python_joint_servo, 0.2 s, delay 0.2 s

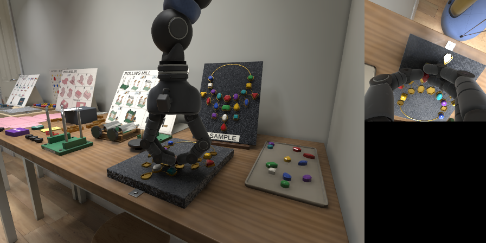R joints 1 97 -108 123 19 -25 35, -48 -608 47, 0 0 -100, 71 71 0, 3, tips 0 -15 159, 15 5 157, -15 16 161. Torso joints 946. Base. Camera -388 -424 228, 84 -50 -23, -51 -86 -1
arm.servo_j([0.016, 1.685, -1.891, 2.145, 0.335, -0.441, 0.605])
arm.gripper.move(0.003)
arm.move_thumb(0.000, -0.015, 0.159)
arm.move_index(0.015, 0.005, 0.157)
arm.move_middle(-0.015, 0.016, 0.161)
torso.move(0.946)
base.move(0.000, 0.000, 0.000)

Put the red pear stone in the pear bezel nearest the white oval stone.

arm.servo_j([0.012, 1.623, -1.888, 2.227, 0.366, -0.573, 0.816])
arm.gripper.move(0.000)
arm.move_thumb(0.000, -0.010, 0.156)
arm.move_middle(-0.015, 0.007, 0.157)
